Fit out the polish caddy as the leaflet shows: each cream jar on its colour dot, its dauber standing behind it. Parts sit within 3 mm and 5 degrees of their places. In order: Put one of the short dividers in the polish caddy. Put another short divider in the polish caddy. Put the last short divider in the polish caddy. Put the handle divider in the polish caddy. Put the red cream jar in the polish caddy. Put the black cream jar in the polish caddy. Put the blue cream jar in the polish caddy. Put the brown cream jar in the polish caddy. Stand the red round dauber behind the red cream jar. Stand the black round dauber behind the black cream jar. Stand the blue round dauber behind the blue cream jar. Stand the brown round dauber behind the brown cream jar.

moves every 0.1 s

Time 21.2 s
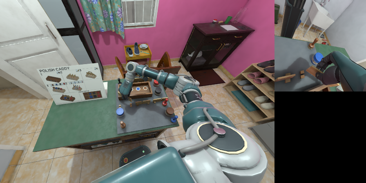C555 R484643338496600498447496415001t515540624i524555625m506555625r490543556l478542551e563591319 E478555

R498495509501518501500
R498497511501518501500
R497499512501518501500
R498499513501518501500
R497499514501518501500e509498498
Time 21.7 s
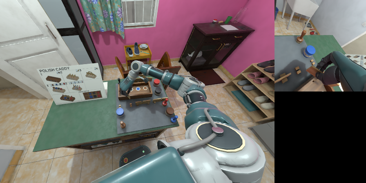C555 R483642345494600501422496438001t515540624i524555625m506555625r490543555l478542551e569591317 E478555

R497500513500518501500e508498498
R497500513501518501500
R497499514501518501500
R498499513501518501500
R498499513501518501500
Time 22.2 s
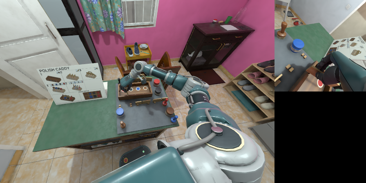C555 R482642353493600504405495468001t515540624i524555625m506555625r490543555l478542551e572591315 E478555

R497499513501517500500
R497500512501516500500
R497502508501511501500
R499506502501505500500
R500507499
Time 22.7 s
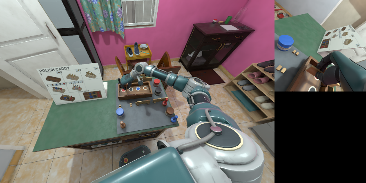C555 R481643358494600506401495487001t515540624i524555625m506555625r490543555l478542551e574591314 E478555

R500505498
hold
hold
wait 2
R499501498501499501500
R499503498502499502500
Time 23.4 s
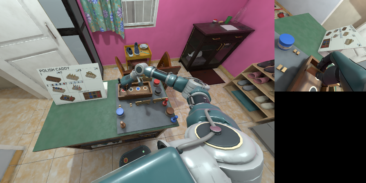C555 R481645358493600507401494486001t515540624i524555625m506555625r490543555l478542551e574592314 E478555

R500504498t501511496i498493497
R500505498
R499505498
R499504498
R500502497
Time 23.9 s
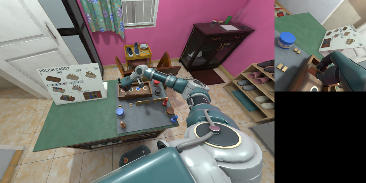C555 R481647358492599508401493486000t515539624i523555625m506555625r490543555l478542551e574593313 E478555

hold
R499500498498500500500
R499501500496500500500
R499501501496500500500
R499501501496500499500
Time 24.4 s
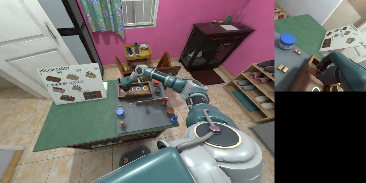C555 R481648358492600502401492487000t515539624i523555625m506555625r490543555l478542551e573594313 E478555

R499502500
R500503499
R500502499
hold
hold
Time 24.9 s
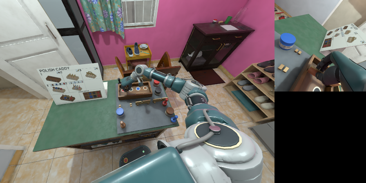C555 R481649358493600501401493487000t515539624i523555625m506555625r490543555l478542551e571594314 E478555

R499493500
R499487500
R499484499
R499486498
R500493498
